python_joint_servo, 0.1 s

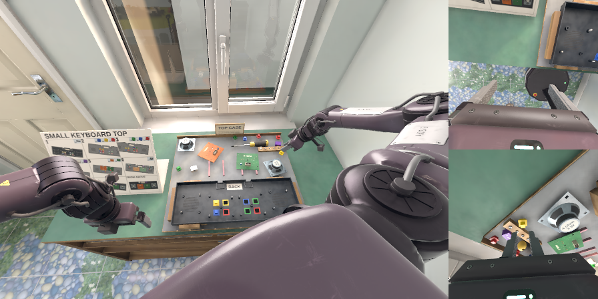R joints 78 88 -119 75 -28 22 64, 406 -598 73, 37 15 -91, -38 93 0, 24. L joints 105 32 -121 115 -64 2 139, 404 123 174, 0 0 -100, -50 -86 0, 110. Torso joints 767. Base. Head -33 51. Camera 119 -44 732, 52 -34 -78, -55 -84 0
right.servo_j([1.354, 1.542, -2.073, 1.303, -0.489, 0.375, 1.110])
right.gripper.move(0.024)
left.servo_j([1.826, 0.566, -2.119, 1.999, -1.111, 0.032, 2.426])
left.gripper.move(0.110)
torso.move(0.767)
base.move(0.000, 0.000, 0.000)
head.move(-0.580, 0.891)

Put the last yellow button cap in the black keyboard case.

right.servo_j([1.327, 1.517, -2.085, 1.282, -0.446, 0.384, 1.132])
